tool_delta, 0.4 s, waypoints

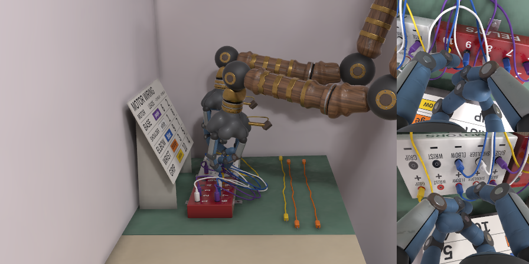R 25 482 1709, -20 97 -16, -76 -26 -60, 0, tips 0 8 165, 20 0 179, 0 -25 113, -20 0 178. L 43 495 1504, -18 97 18, 68 25 -68, 0, tips 0 -11 160, 20 0 179, 0 26 112, -20 0 179. Base. Camera 600, -2 25 97, 100 6 0

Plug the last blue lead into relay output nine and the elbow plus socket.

R500500500t500501499i500501500m500500501r500500500 L495502532501504513501t500500502i500500500m500500501r500500500 B500500500
